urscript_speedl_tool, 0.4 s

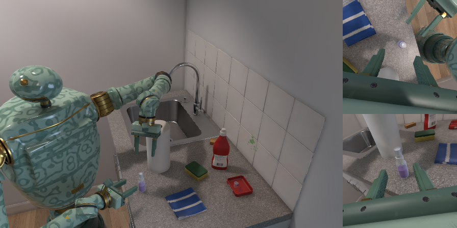R -173 825 806, 59 25 76, 79 -1 -61, 52. L -109 710 882, -8 95 -29, -97 -1 23, 60. Base. Camera 909, 0 51 86, 100 0 0

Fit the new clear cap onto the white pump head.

halt
